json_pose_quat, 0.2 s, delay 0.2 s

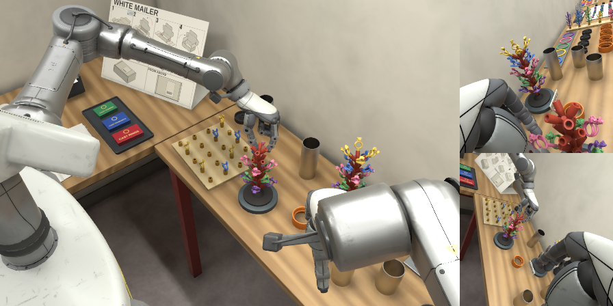R 388 -197 389, 0 0 -100, 71 70 0, 104, tips 9 -10 133, 25 112 135, 7 113 135, -11 113 131. L 633 186 165, -17 -19 -97, -62 78 -4, 7, tips 16 -35 134, 17 -68 135, 7 -48 70, -11 -45 62. Base. Camera 69 -405 960, 43 56 -71, 77 -64 -3
{"right": {"position": [0.388, -0.197, 0.389], "rotation": [0.000, 0.387, 0.922, -0.001], "gripper": 0.104, "thumb": [0.009, -0.010, 0.133], "index": [0.025, 0.112, 0.135], "middle": [0.007, 0.113, 0.135], "ring": [-0.011, 0.113, 0.131]}, "left": {"position": [0.633, 0.186, 0.165], "rotation": [0.112, 0.323, -0.938, 0.061], "gripper": 0.007, "thumb": [0.016, -0.035, 0.134], "index": [0.017, -0.068, 0.135], "middle": [0.007, -0.048, 0.070], "ring": [-0.011, -0.045, 0.062]}, "base": [0.000, 0.000, 0.000]}

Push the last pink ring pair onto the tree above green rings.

{"left": {"position": [0.628, 0.183, 0.160], "rotation": [0.108, 0.328, -0.936, 0.069], "gripper": 0.000, "thumb": [0.015, -0.042, 0.132], "index": [0.018, -0.061, 0.134], "ring": [-0.011, -0.045, 0.063]}}
